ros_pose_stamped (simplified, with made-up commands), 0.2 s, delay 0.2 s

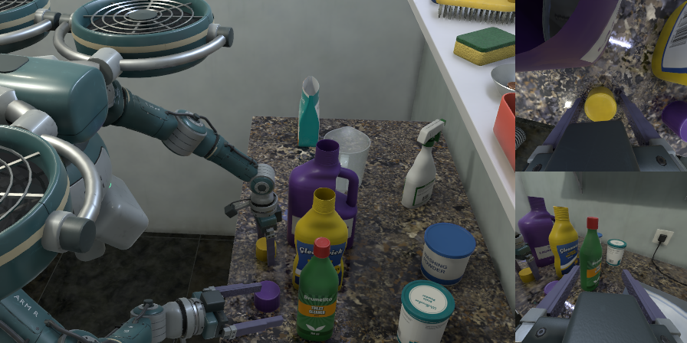R 384 91 191, 75 61 -26, 63 -78 1, 80. L 313 412 16, 4 3 -100, 51 -86 0, 70. Camera 538 -599 1007, -19 79 -58, 97 24 0
right_pose: {position: {x: 0.3840, y: 0.0907, z: 0.1906}, orientation: {x: -0.746, y: -0.266, z: -0.576, w: 0.202}}
right_gripper: {position: 0.0800}
left_pose: {position: {x: 0.3135, y: 0.4122, z: 0.0159}, orientation: {x: -0.964, y: -0.266, z: -0.024, w: 0.007}}
left_gripper: {position: 0.0703}

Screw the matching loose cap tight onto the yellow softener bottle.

right_pose: {position: {x: 0.3840, y: 0.0906, z: 0.1906}, orientation: {x: -0.746, y: -0.266, z: -0.576, w: 0.202}}
left_pose: {position: {x: 0.3137, y: 0.4128, z: 0.0159}, orientation: {x: -0.964, y: -0.266, z: -0.024, w: 0.008}}
left_gripper: {position: 0.0638}
